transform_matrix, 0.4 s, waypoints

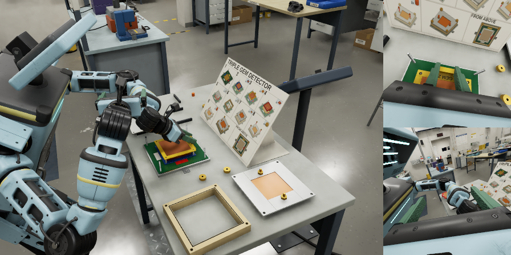R 429 -142 335, 3 100 -10, 100 -3 -1, 110. L 636 -12 55, 72 23 -65, 28 -96 -2, 33. Base. Camera 554 -1004 749, 7 84 -54, 99 -12 -5
right matrix: 0.010 1.000 0.025 0.429 0.096 -0.026 0.995 -0.142 0.995 -0.008 -0.096 0.335; gripper: 0.110
left matrix: 0.627 0.285 0.725 0.636 0.172 -0.958 0.228 -0.012 0.760 -0.019 -0.650 0.055; gripper: 0.033
base: 0.000 0.000 0.000

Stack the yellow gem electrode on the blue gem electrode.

right matrix: 0.010 1.000 0.025 0.429 0.096 -0.026 0.995 -0.141 0.995 -0.008 -0.096 0.335
left matrix: 0.628 0.285 0.725 0.635 0.172 -0.958 0.228 -0.012 0.759 -0.018 -0.650 0.035; gripper: 0.000
